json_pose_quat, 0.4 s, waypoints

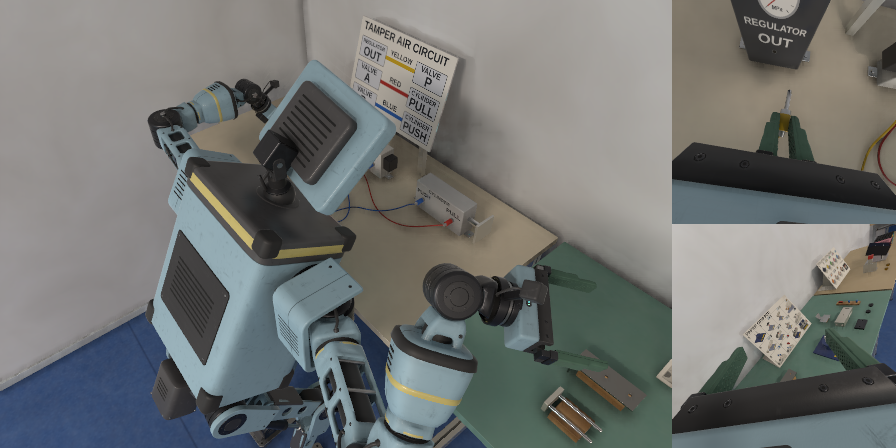R 271 -629 456, 69 -67 -26, -72 -67 -20, 110. L 505 625 72, 55 -3 -83, -5 -100 0, 14. Base. Camera -240 -745 1065, 41 59 -70, 80 -60 -4
{"right": {"position": [0.271, -0.629, 0.456], "rotation": [0.169, 0.702, -0.370, 0.585], "gripper": 0.110}, "left": {"position": [0.505, 0.625, 0.072], "rotation": [0.007, 0.957, -0.026, 0.287], "gripper": 0.014}, "base": [0.000, 0.000, 0.000]}

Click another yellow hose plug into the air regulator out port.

{"left": {"position": [0.546, 0.653, 0.056], "rotation": [0.000, 0.958, -0.001, 0.287], "gripper": 0.000}}
